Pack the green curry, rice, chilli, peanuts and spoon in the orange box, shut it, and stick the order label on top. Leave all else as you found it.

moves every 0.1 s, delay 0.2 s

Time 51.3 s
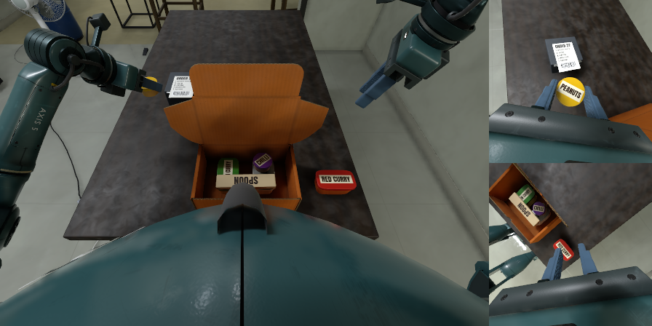C555 R557569336475595516546497589030e624529275 L441588373530572562590500456049e396583279 E500555

B448509501
B457507501
B470505501
B486503500
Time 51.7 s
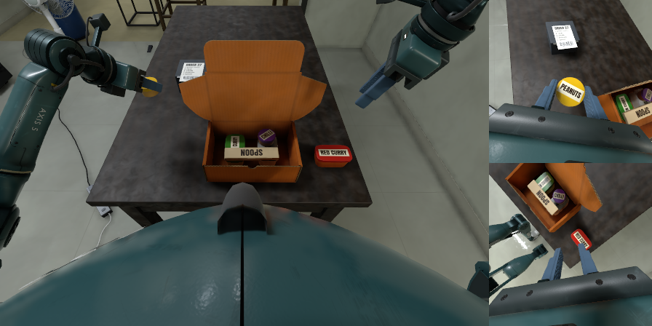C555 R557569336475595517546497589030e624529273 L441587373530572563590500456049e395583277 E500555

hold
hold
hold
hold
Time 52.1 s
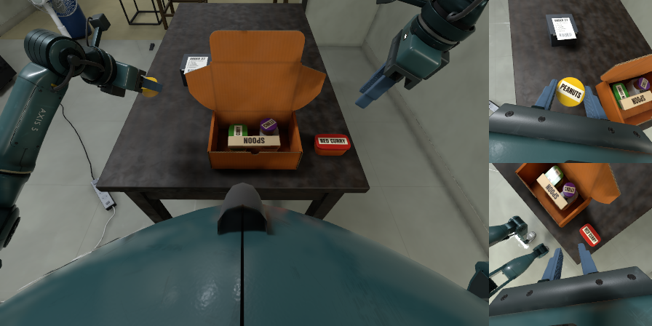C555 R557569336475595517546497589030e624529275 L441588373530572563590500456049e396583279 E500555

hold
hold
R500502500 L500502500
R500507500e500507500 L500507500e500507500
R500516500e500516500 L500516500e500516500
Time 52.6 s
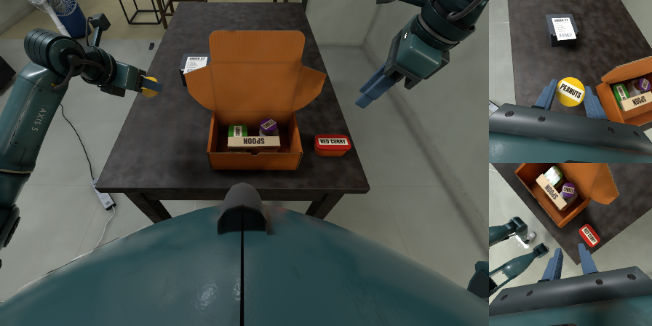C555 R557569336475595516546497589030e624529275 L441588373530572563590500456049e396583279 E500555

R500523500e500522500 L500523500e500522499
R500526500e500523499 L500526500e500523498
R500524500e500522499 L500525500e500522499
R500522500e500522500 L500522500e500522500
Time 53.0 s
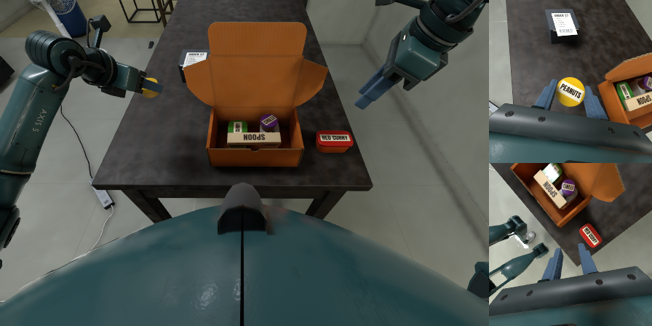C555 R557570336475595516546497589030e624531275 L441589373530572563590500456049e396585278 E500555

R500522500e500522500 L500521500e500522500
R500521500e500522500 L500520500e500521500
R500517500e500520500 L500517500e500520501
R500509500e500513500 L500509500e500514503
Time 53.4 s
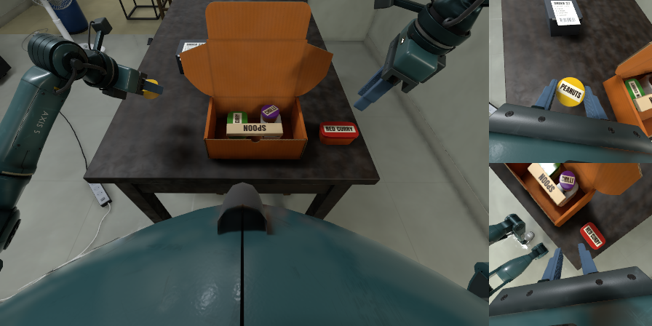C555 R557571336475595516546497589030e624530275 L441589373530572563590500456049e396584278 E500555

R500502500
hold
hold
hold
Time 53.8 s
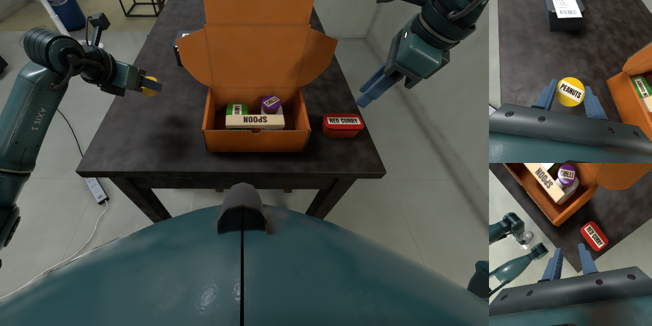C555 R557568336475595516546497589030e624529275 L441587373530572563590500456049e396583279 E500555

E499499
E498486
E495461
E491436
E490425
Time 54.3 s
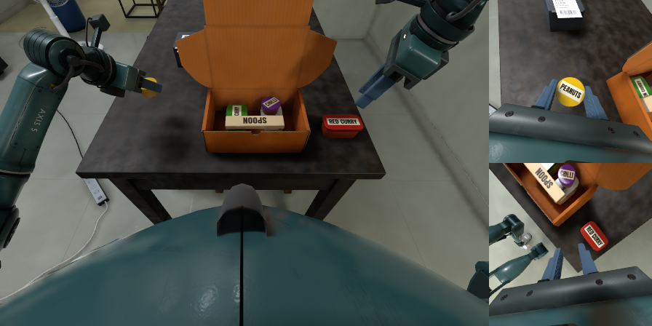C552 R556569336475595516545497589030e624530275 L440588372530572563590500457049e395584277 E499552

E491437
hold
hold
hold
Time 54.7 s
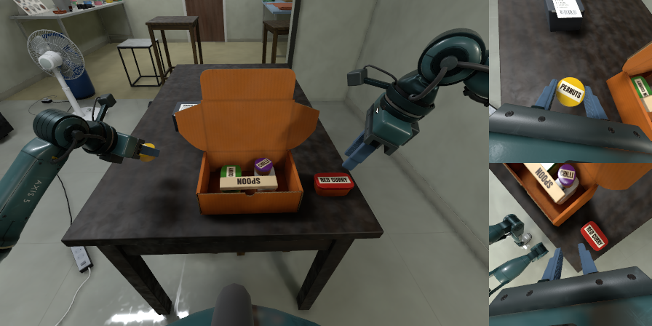C538 R552574335474595515542497591030e622535277 L435593367528572564592500460049e394589271 E497538

hold
hold
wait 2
R498496509500497500500 L511497496498498500500
R497492520499493499500 L523493491495496501500
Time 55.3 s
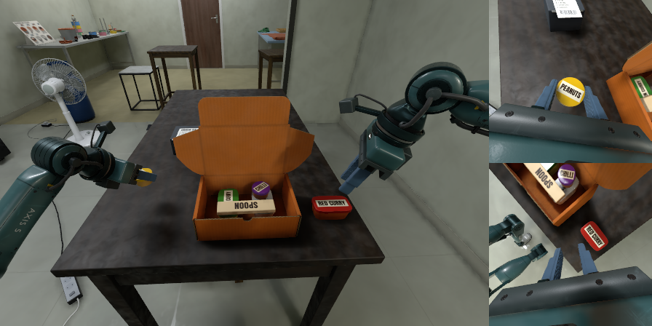C536 R552575335474595515542497591030e622535277 L434594366527572564592500460049e393590270 E497536

R494487533499489499500 L538489486492494502500
R493483542499486498500 L547487483491492502500
R491480547499484498500 L554487484492490501500
R491479548498484498500 L554490487494489501500e529489532
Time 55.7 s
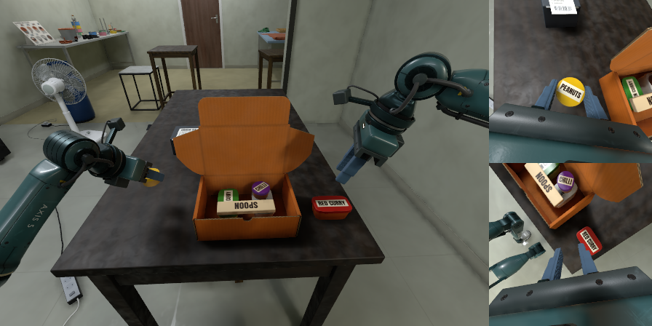C536 R550570347474596510528498596030e614533287 L448590361521578559595499468049e400589278 E497536

R492480547499484498500 L553494492499488501500e522483529
R493480545499484498500 L553498497503487500500e521479527
R494484537499487498500 L553503502507486500500e524480526
R495489527500491499500 L553507505509486500500e529480525
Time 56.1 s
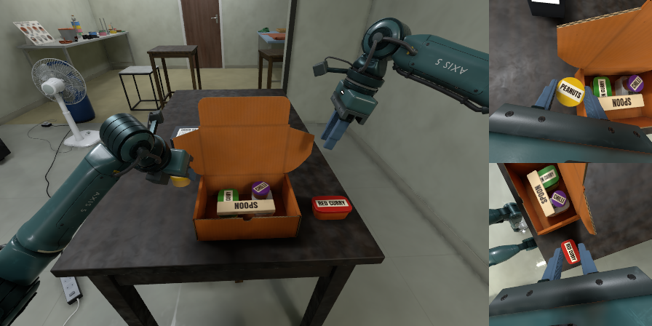C536 R546562367475597501505500600030e595528302 L470588357509580559599500485049e411583291 E497536

R498494515 L543515508509488499500e525484519
R500497505501499499500 L530522510507492499500e517488512
L515530510504496500500e505491506
L505533509e497491503
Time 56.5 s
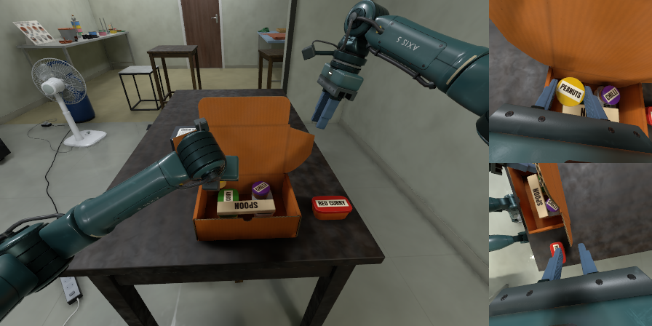C536 R545558374476597499497501600030e584526307 L488593360498572569600500502049e421576299 E497536

R501500501 L499527506e495492502
L499516503499500499500e496495501
L500507500e498498500
Le499499500
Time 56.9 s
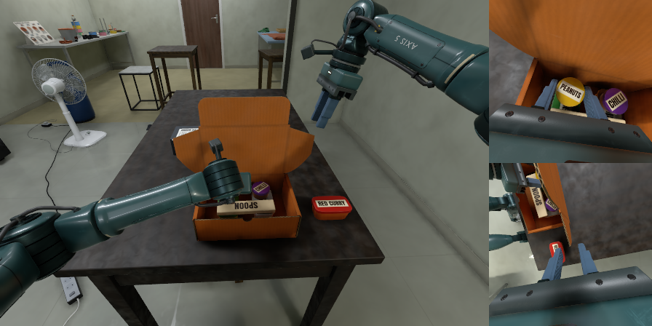C536 R545559374476597499497500600030e584526307 L489604362497572570600500504049e420573300 E497536

hold
hold
L500500500
L500501500500500500510e499495502
Le498495502
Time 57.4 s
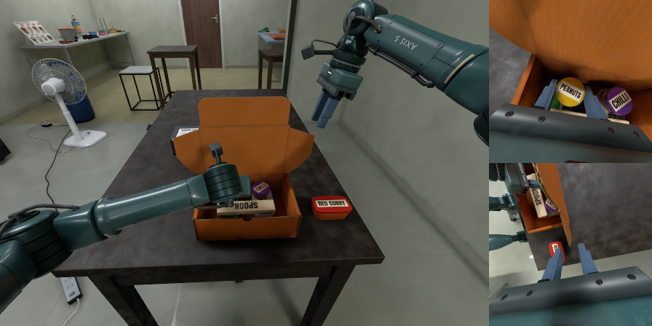C536 R545559374476597499497500600030e584526307 L489605362498572569600500504049e420573300 E497536

hold
L500501500
hold
hold
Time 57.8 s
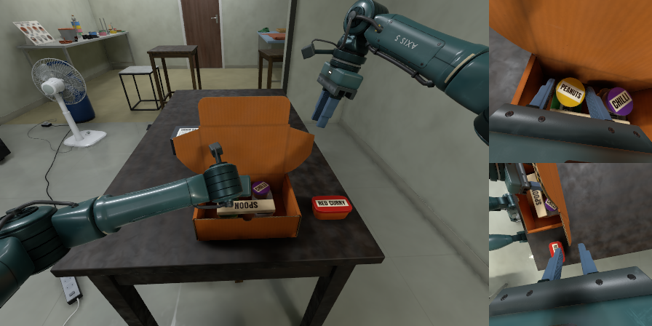C536 R545558374476597499497500600030e584526307 L489605362498572569600500504059e420571300 E497536

hold
L500489496
L500476492
L496465490500502500500
L490464490499505500471
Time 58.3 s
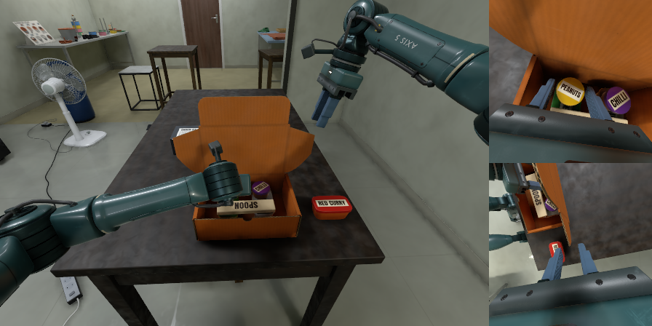C536 R545558374476597499497500600030e584526307 L489599360498572569600500503059e419570301 E497536

L477476495498511501500
L466490500497517502500
L460499503496520502500
L459499502496520502500
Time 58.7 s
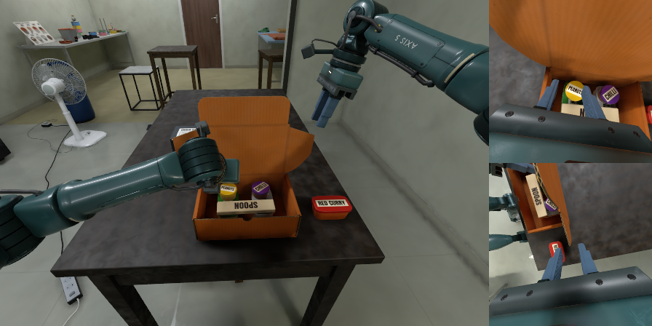C536 R545558374476597499497500600030e584526307 L481590358507574567599501489036e407564298 E497536

L459500502496520502500
L460499502496520501500
L459500502496520501500
L459499501496520502500
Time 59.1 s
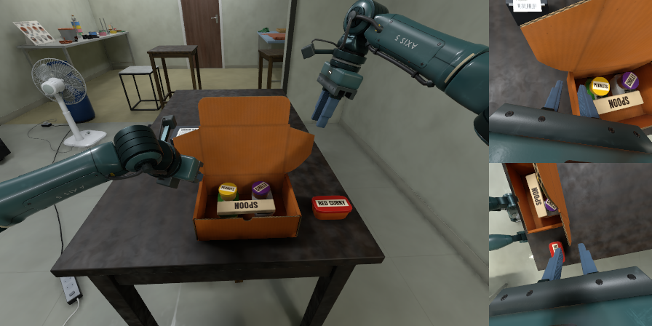C536 R545558374476597499497500600030e584526307 L464590359523578558592502461030e390561286 E497536

L459500501496520502500
L459499501496521502500
L463498501496521502500
L470495502497520502500
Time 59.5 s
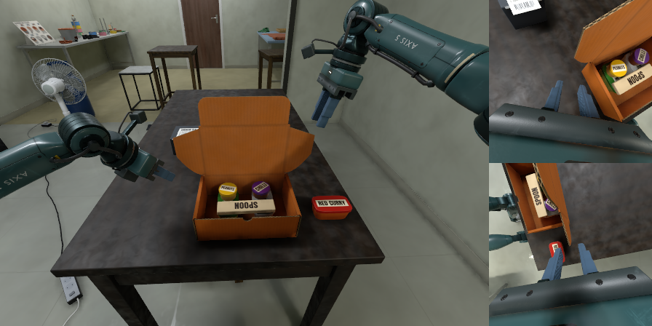C536 R545558374476597499497500600030e584526307 L447590360537581545577501436030e381557277 E497536

L479492504497520502500
L488489505498521502500
L497485507498521502500
L506483508499520502500
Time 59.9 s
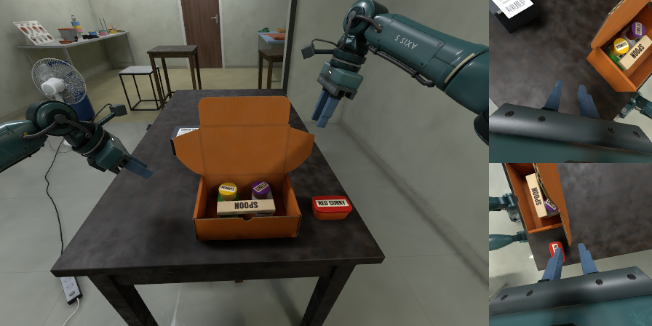C536 R545558374476597499497500600030e584526307 L437586362546584529555499417030e381555279 E497536

L516478510499521502500
L523476511500521502500
L528474512500520503500
L529475512500519503500
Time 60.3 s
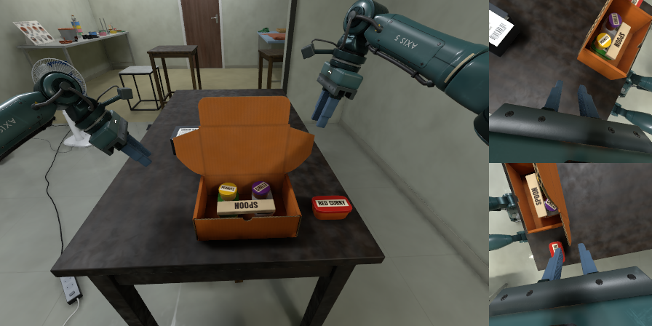C536 R545558374476597499497500600030e584526307 L444576367551585512525499403030e391551290 E497536

L524479510500516502500
L517485507500512501500
L509492504
hold
